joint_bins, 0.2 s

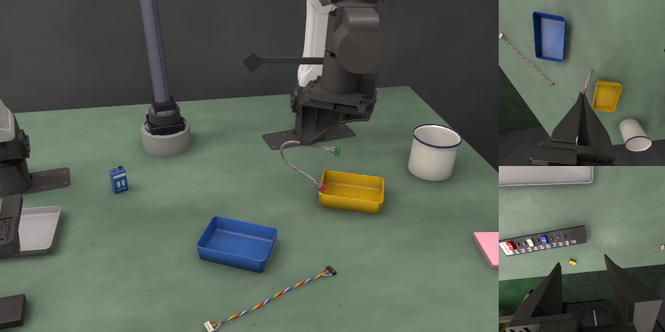R joints -1 24 74 81 87 1, 400 -296 977, 2 6 -100, 3 100 6, 75. L joints 18 5 91 81 88 69, 322 163 1011, 5 -5 -100, -77 63 -7, 2. Camera 951 -144 1408, -79 27 -54, 32 95 0

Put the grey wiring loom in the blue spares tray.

128 128 128 128 128 128 255 151 150 104 128 128 149 0
